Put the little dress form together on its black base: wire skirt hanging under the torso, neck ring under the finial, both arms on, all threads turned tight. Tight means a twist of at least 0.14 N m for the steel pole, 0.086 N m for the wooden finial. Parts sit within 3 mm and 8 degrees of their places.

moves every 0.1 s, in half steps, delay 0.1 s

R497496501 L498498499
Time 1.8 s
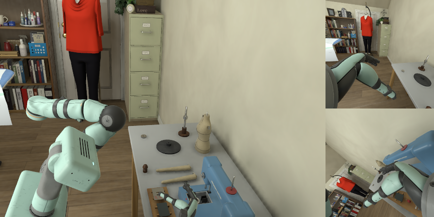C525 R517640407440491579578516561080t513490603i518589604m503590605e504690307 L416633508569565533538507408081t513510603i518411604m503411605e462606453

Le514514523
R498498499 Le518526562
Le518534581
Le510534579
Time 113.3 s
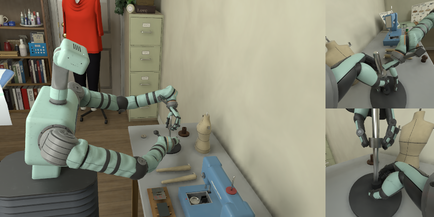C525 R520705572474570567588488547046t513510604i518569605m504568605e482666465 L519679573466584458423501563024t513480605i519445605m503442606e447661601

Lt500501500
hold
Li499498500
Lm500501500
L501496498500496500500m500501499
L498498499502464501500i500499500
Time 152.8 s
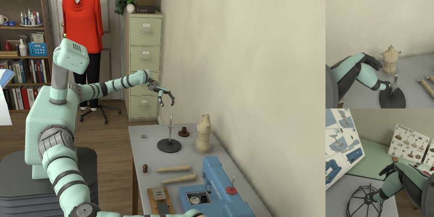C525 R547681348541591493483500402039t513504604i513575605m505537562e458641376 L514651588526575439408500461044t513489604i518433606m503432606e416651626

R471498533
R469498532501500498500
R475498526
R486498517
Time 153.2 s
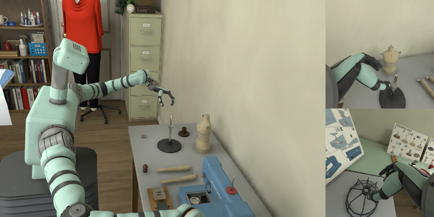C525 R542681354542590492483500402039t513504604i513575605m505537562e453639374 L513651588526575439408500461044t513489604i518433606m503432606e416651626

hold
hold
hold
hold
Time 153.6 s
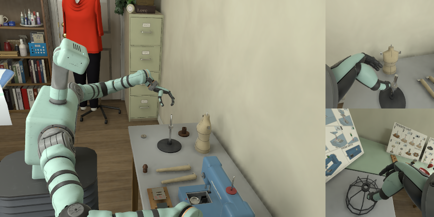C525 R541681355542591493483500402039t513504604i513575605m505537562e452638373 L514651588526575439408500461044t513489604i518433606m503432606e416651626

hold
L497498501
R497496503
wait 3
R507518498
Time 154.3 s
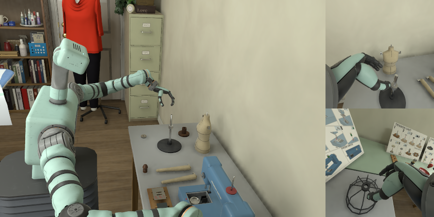C525 R541681356542591493483500402039t513504604i513575605m505537562e452638373 L514651588526575439408500461044t513489604i518433606m503432606e416651626

R518540497
R520544496
R518540497498502499500
R513534498
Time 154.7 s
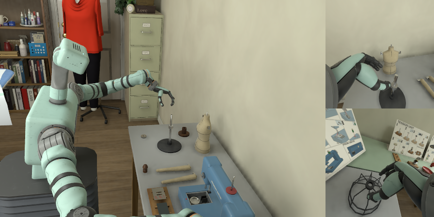C525 R545688355542591493483500402039t513504604i513575605m505537562e456644376 L514651588526575439408500461044t513489604i518433606m503432606e416651626

R511526499500500500500
R504512499
hold
hold
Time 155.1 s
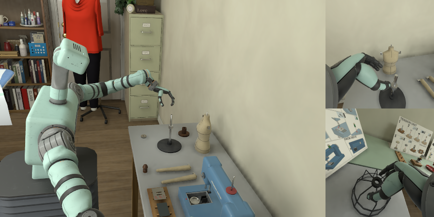C525 R547695355541591492482500402039t513504604i513575605m505537562e459648379 L514651588526575439408500461044t513489604i518433606m503432606e416651626

Rt500502500i500496500
Rt500504500i500494500
Rt500504500i500494500
Rt500504500i500495500
Rt500504500i500495500
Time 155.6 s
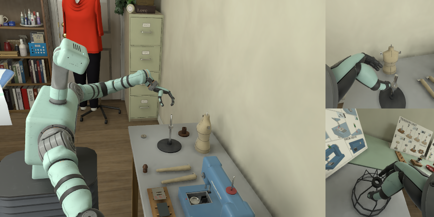C525 R547695355541591492482500402033t512507604i513569605m505537562e459648379 L514651588526575439408500461044t513489604i518433606m503432606e416651626

Rt500504500i500495500
Rt500504500i500495500
Rt500504500i500495500
Rt500504500i500495500
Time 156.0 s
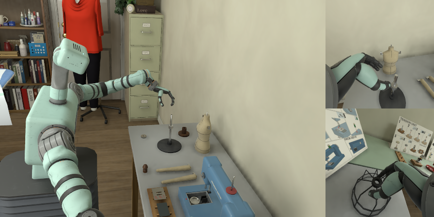C525 R547695355541591492482500402025t512512604i513563605m505537562e459648379 L514651588526575439408500461044t513489604i518433606m503432606e416651626

Rt500504500i500496500
Rt500504500i500495500
Rt500504500i500495500
Rt500504500i500495500
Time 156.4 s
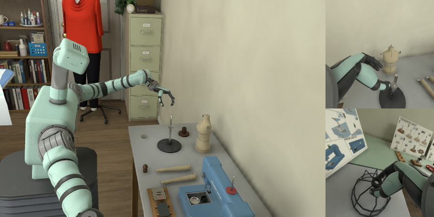C525 R547695354541591492482500402018t513516604i513558605m505537562e459648379 L514651588526575439408500461044t513489604i518433606m503432606e416651626

Rt500505500i500495500
Rt500505500i500499500
Rt500505500
Rt500506500
Rt500507499
Rt500507499
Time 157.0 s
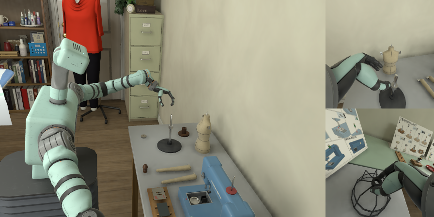C525 R547694355541591492482500402014t513520605i513558606m505537562e459648379 L514651588526575439408500461044t513489604i518433606m503432606e416651626

Rt500507499
Rt501505499i501492499
Rt501511497i502485496m500500498
Rt502517494i503479493m500500497
Rt502519494i503480493
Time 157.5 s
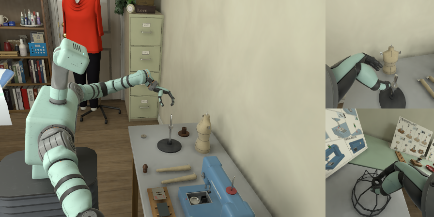C525 R547694355541591492482500402013t513522605i513558606m505537562e459648379 L514651588526575439408500461044t513489604i518433606m503432606e416651626

Rm500500497
hold
Rm500500497
hold
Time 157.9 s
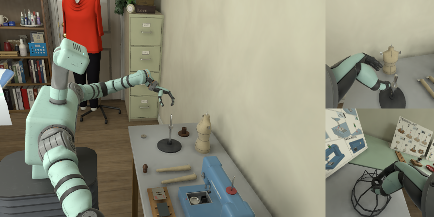C525 R547695355541591492482500402012t512522604i514556606m505537558e459648379 L514651588526575439408500461044t513489604i518433606m503432606e416651626

hold
R498470499m500500498 L492498525
R498442499 L486498550
R497420503500496500500e499460491 L481496574e477500505
R495406503500494500500t503519494m500501498 L478496589e475502505
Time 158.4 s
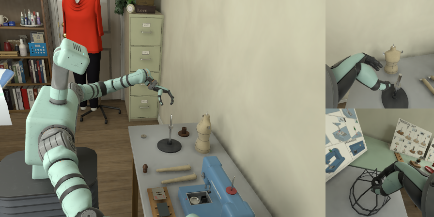C525 R548689354541591492482500402012t512522604i514556606m505537555e458646378 L513651593526575439408500461044t513489604i518433606m503432606e413650627

R496396501500490500500 L478498589
R498392499500488500500 L481500580
R498388499500488500500 L484498562
R498388499500486500500 L488498543
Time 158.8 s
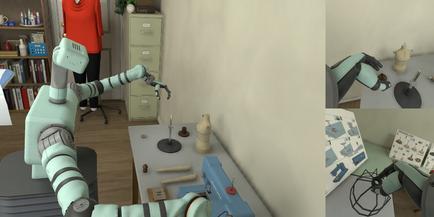C525 R547668355542591495489500401012t513522604i514556606m505538553e457635375 L508651612526574438408500461044t513489604i518433606m503432606e407650628

R498390499500486500500 L493496521
R496390499500488500500
R496390507500486500500 L498498499
R495394522501482498500
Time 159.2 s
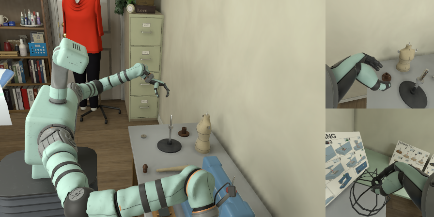C525 R547644355542591500499500400012t513522604i514556606m505538553e457626376 L507651617526574438408500461044t513489604i518433606m503432606e406649629

R493412548499480497500
R489432574498476499500
R485460592500476500500
R484482602500476500500
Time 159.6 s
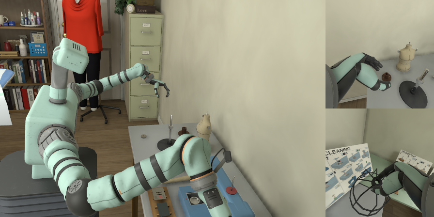C525 R546625365542591505514499401012t513522604i514556606m505538553e458620377 L507651617526575439408500461044t513489604i518433606m503432606e406649629

R485494606502476501500
R485498606502476501500
R485498606502476501500
R485500606502478501500
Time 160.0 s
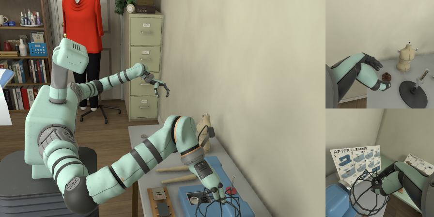C525 R543623388540591512532499405012t513522604i514556606m505538553e457619377 L507651617526575439408500461044t513489604i518433606m503432606e406649629

R487500607502478501500t504519495
R486498609502476501500
R486498609502476501500e541508528
R485498606502476501500e545514531
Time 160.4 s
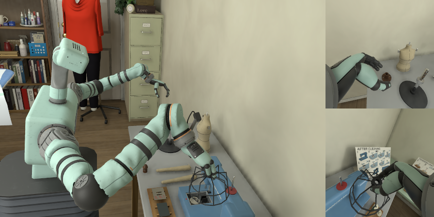C525 R540623414537591519549498413012t515522605i514556606m505538553e465619381 L507651617526575439408500461044t513489604i518433606m503432606e406649629

R485498606502476501500
R487500607502476501500
R486498609502476501500e540486540
R484498608502476501500e538480544
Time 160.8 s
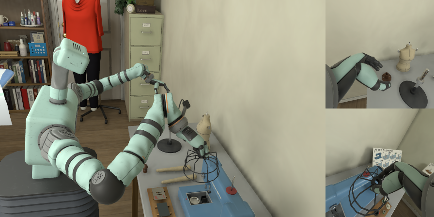C525 R537623438533591526564499423012t515522605i514556606m505538553e473618389 L507652617526575439408500461044t513489604i518433606m503432606e406649629

R485496606502478501500e538480546
R485498606502478501500t501519494e542490553
R487498607503476499500
R487498607503476499500e539494561
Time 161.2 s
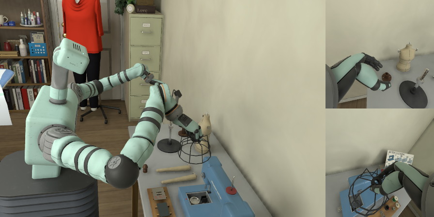C525 R535623458528591530574499433012t515522605i514556606m505538553e480615397 L507651618526574439408500461044t513489604i518433606m503432606e406649629

R485500605502476501500e536492564
R485498605502476501500e536500570
R485496605502476501500e535508574
R485498606503478499500e533512582
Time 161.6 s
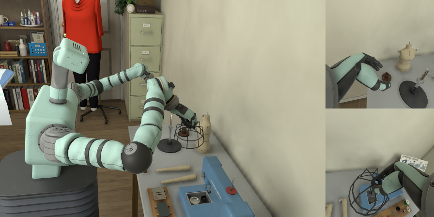C525 R531623485522591536586499450012t515522605i514556606m505538553e489613416 L507652618526574439408500461044t513489604i518433606m503432606e406649629

R485498606503478499500e528516583
R485496605502476501500
R487498605502476501500
R487498605503478499500
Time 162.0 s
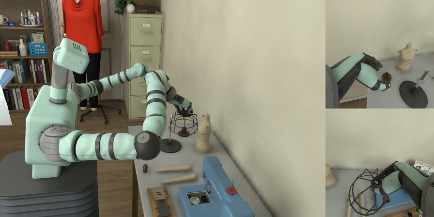C525 R528623509515591539594500465012t515522605i514556606m505538553e494615434 L507652618526574439408500461044t513489604i518433606m503432606e406649629

R485498605503478499500e507522590
R486498603503476499500
R488498603503476499500
R487498605503478499500
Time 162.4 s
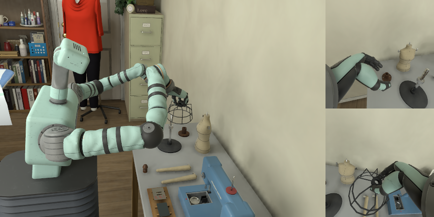C525 R526623529508591540598500480012t515522605i514556606m505538553e495617449 L507652618526574439408500461044t513489604i518433606m503432606e406649629

R485498605503478499500
R485498605503476499500
R486502603503474499500
R487510599503474499500
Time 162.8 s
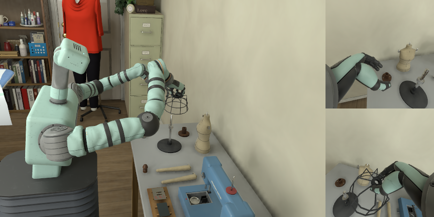C525 R523623553501591541600500497012t515522605i514556606m505538553e490617468 L507652618526574439408500461044t513489604i518433606m503432606e406649629

R491526587503470497500
R493542569503466497500t500519494
R497556541504466499500
R500558519504470499500
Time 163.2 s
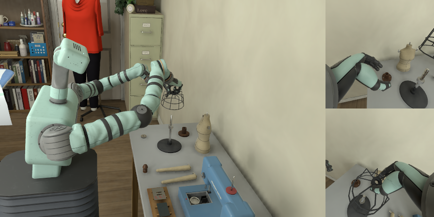C525 R520629573492591540598500520012t514522605i514556606m505538553e483618483 L507652618526574439408500461044t513489604i518433606m503432606e406649629

R503548505503476499500
R500534500502484501500
R497516497502492501500
hold
